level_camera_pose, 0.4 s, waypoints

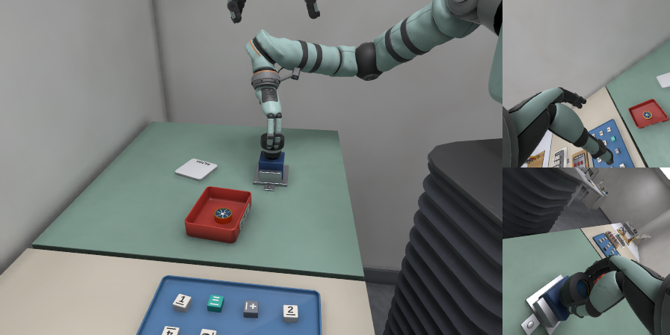R 47 348 745, -1 100 0, 6 0 -100, 46, tips 12 9 105, 18 68 105, 3 68 105. L 30 52 488, 0 100 0, 99 0 13, 81, tips 13 10 103, 18 -89 104, 3 -90 105. Base. Camera 448, 0 49 87, 100 0 0
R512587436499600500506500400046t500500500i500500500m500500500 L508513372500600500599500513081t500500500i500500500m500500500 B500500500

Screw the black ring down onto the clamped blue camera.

R512587436500600501433501426031t504524496i500485498m501494499
